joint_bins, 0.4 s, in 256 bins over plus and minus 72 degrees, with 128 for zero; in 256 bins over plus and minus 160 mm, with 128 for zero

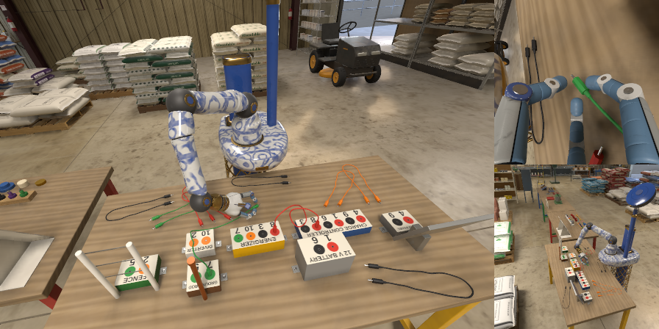R joints 50 65 26 101 6 63 32, 366 -35 31, -34 73 -60, 26 -54 -80, 29, tips 0 -22 146, 19 11 147, -19 12 147. Torso joints 581. Base. Camera 997 -111 714, -80 9 -60, 15 99 -6

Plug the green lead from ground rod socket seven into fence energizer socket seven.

127 131 127 128 127 125 127 51 128 128 128 128 128 128 128 128 128 128 128 128 128
